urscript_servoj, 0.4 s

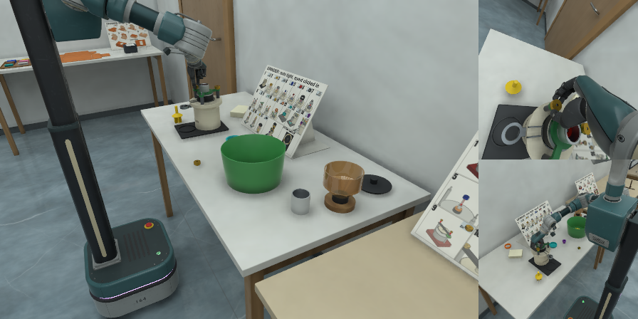R joints 62 25 -93 101 49 -47 23, 457 108 937, -1 -2 -100, 47 88 -2, 18, tips 14 32 123, 24 65 125, 6 65 125, -10 42 56, -22 42 51. Torso joints 844. Base. Camera 29 -1288 1333, 36 80 -48, 90 -43 -4
servoj([1.0880, 0.4352, -1.6222, 1.7541, 0.8575, -0.8202, 0.3953])
rq_move(208)
set_thumb([0.014, 0.032, 0.123])
set_index([0.024, 0.065, 0.125])
set_middle([0.006, 0.065, 0.125])
set_ring([-0.010, 0.042, 0.056])
set_little([-0.022, 0.042, 0.051])
set_torso([0.844])
set_base([0.000, 0.000, 0.0000])

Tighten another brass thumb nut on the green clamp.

servoj([0.8593, 0.2857, -1.4602, 1.8176, 0.2852, -1.4275, 1.2385])
rq_move(247)
set_thumb([0.017, 0.047, 0.118])
set_index([0.023, 0.056, 0.122])
set_middle([0.006, 0.055, 0.121])
set_base([0.000, 0.000, 0.0002])
